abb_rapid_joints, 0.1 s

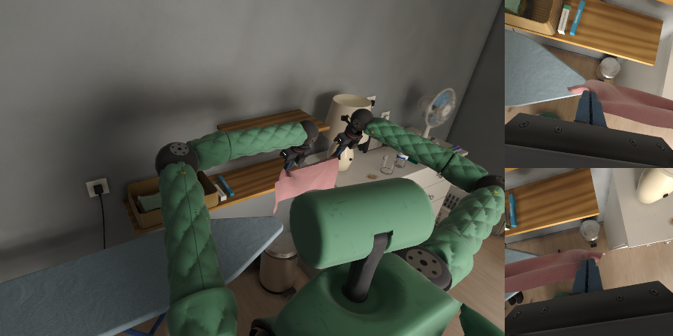R joints 97 84 -85 104 -94 78 19, 731 -647 283, 39 2 -92, 2 -100 -1, 2. L joints 106 -8 -95 81 83 -85 -89, 732 -372 283, 39 1 -92, 2 -100 0, 2. Torso joints 723. Base. Camera -152 344 975, 72 -45 -53, -50 -86 4
T_ROB_R: MoveAbsJ [96.6,83.7,-85.1,103.7,-94.2,78.5,19.4], vmax, fine, tool0;
T_ROB_R: g_MoveTo 1.9;
T_ROB_L: MoveAbsJ [105.6,-7.8,-95.1,81.1,83.0,-84.9,-89.3], vmax, fine, tool0;
T_ROB_L: g_MoveTo 2.0;
Set_torso [723.4];
Set_base [0.0,0.0,0.0];

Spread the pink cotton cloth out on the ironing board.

T_ROB_R: MoveAbsJ [96.6,83.7,-85.2,103.6,-94.3,78.5,19.4], vmax, fine, tool0;
T_ROB_R: g_MoveTo 1.1;
T_ROB_L: MoveAbsJ [105.5,-7.8,-95.2,80.9,83.0,-84.9,-89.5], vmax, fine, tool0;
T_ROB_L: g_MoveTo 0.0;
Set_base [-8.5,0.0,0.0];
